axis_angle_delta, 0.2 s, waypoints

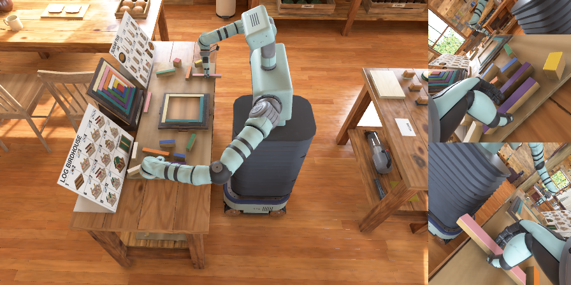R 345 -378 832, 0 0 -100, 0 100 0, 23, tips 13 21 104, 17 57 105, 3 55 105. L 525 329 855, 0 0 -100, 0 100 0, 30, tips 12 -18 105, 17 -60 105, 3 -61 106. Base. Camera 256 1052 2048, 2 -60 -80, -100 -3 -1

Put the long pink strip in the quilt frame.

right gripper: 1.7; thumb: 0.0 0.3 0.0; index: 0.0 -0.4 0.0; middle: 0.0 -0.5 0.0
left position: 0.0 0.0 0.0; gripper: 3.1; thumb: 0.0 0.0 0.0; middle: 0.0 0.0 0.0
base: 0.0 0.0 0.0
